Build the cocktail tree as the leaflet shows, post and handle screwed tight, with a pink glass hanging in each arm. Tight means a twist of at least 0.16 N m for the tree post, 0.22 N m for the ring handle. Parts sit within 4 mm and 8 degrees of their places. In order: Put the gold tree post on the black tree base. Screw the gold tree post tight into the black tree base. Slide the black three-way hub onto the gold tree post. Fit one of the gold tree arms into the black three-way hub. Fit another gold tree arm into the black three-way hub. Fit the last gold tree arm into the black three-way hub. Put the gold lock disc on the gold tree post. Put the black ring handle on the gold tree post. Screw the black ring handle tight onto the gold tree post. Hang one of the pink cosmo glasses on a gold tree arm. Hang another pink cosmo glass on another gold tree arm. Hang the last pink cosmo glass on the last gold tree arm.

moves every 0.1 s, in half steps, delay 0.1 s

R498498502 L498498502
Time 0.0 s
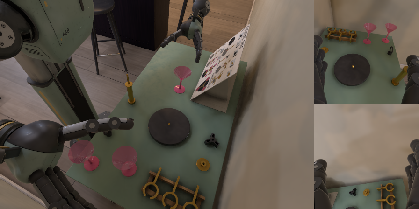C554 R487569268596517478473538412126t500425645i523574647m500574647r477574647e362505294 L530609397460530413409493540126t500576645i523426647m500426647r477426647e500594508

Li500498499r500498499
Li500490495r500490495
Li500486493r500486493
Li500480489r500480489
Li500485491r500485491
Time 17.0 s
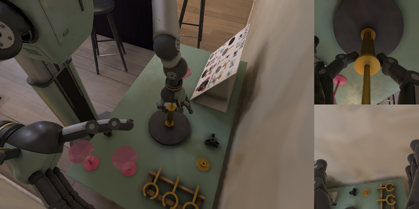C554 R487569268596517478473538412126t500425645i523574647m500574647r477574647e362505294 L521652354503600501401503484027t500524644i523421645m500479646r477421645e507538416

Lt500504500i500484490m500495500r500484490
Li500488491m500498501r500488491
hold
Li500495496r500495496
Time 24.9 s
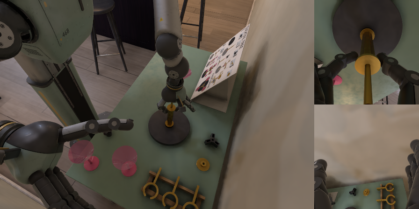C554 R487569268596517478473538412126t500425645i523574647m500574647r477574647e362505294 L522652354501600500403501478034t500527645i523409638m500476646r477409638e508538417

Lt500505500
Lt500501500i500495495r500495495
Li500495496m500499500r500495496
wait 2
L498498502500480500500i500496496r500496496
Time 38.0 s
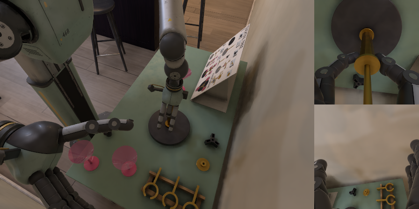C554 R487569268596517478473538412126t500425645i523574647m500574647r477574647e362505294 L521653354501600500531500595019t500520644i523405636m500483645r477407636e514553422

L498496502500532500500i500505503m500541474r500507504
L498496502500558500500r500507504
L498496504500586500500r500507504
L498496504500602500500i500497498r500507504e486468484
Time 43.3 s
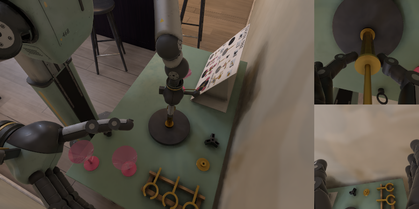C554 R487569268596517478473538412126t500425645i523574647m500574647r477574647e362505294 L521653354500600501483501401035t500527644i523410639m500475646r477414642e509540418

Lt500502501i500491493r500490493
Li500494495r500492494
hold
Lr500496496
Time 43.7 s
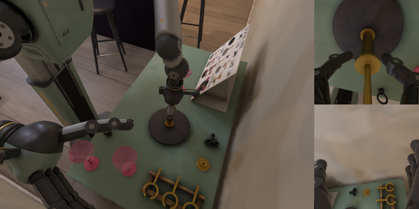C554 R487569268596517478473538412126t500425645i523574647m500574647r477574647e362505294 L521653354500600501483501401044t500532645i523399631m500470646r477401633e508540418

Lr500496496
Li500499499
Lr500498498
hold
L498490502t500504500m500496501
L498476502t500507500m500493501r500495495
L500460502t500509500m500491501
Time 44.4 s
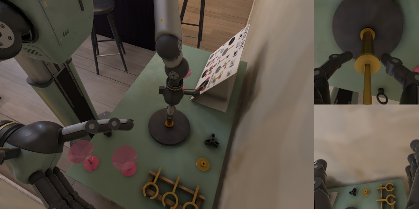C554 R487569268596517478473538412126t500425645i523574647m500574647r477574647e362505294 L521651354500600501483500401046t500533645i523398629m500469647r477403634e508538418

L498448504m500494500
L498440502
L500438502498500498500
L502440504496498492500
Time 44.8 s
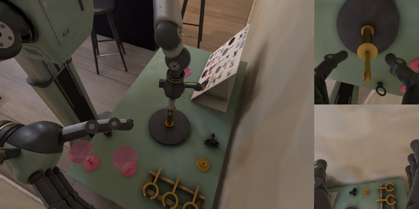C554 R487569268596517478473538412126t500425645i523574647m500574647r477574647e362505294 L521640354500600500483500401061t500540645i523398629m500462647r477402633e507531421

L504440504494496486500
L504438502492496478500
L506440504491496470500
L504448504491496470500
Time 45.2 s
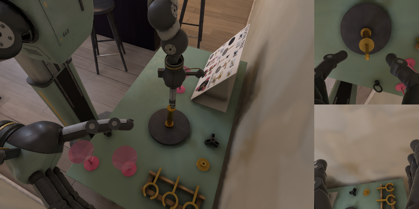C554 R487569268596517478473538412126t500425645i523574647m500574647r477574647e362505294 L523627354514599495486497401061t500540645i523398629m500462647r477402633e504521426

L504462502492496478500
L504476502494498486500
hold
hold
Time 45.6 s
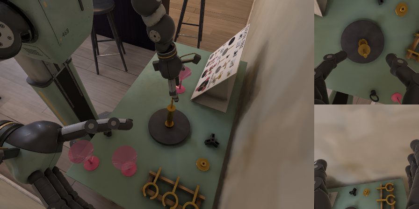C554 R487569268596517478473538412126t500425645i523574647m500574647r477574647e362505294 L524620354528596491487494401061t500540645i523398629m500461647r477402633e502517428

hold
hold
B503503497
B510511489
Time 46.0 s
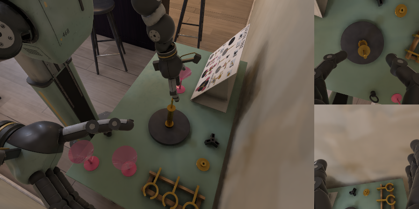C554 R487569268596517478473538412126t500425645i523574647m500574647r477574647e362505294 L524620354528596491487494401061t500540645i523398629m500461647r477402633e502517428

B521521478
B531530469
B538536462
B541539459
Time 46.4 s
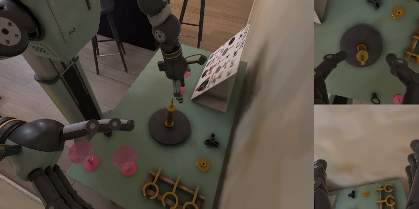C554 R489569268594516471467538414126t500425645i523574647m500574647r477574647e368505305 L532620352528595489480494402061t500540645i523398629m500461647r477402633e519517427

B539538460
B534532466
B525524474
B514513485
